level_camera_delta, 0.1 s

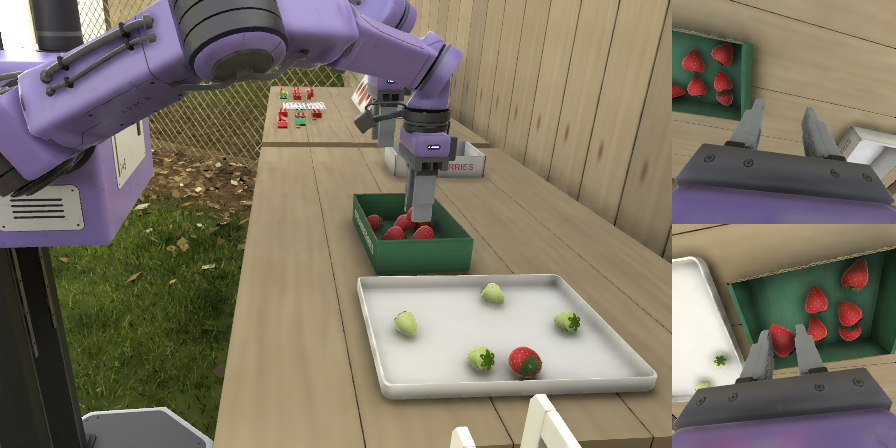R 133 281 758, 0 100 0, -13 0 99, 30. L 93 222 983, 0 100 0, -13 0 99, 50. Camera 364, 1 38 93, 100 -3 0

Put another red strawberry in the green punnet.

R501514501500500501499 L500500501
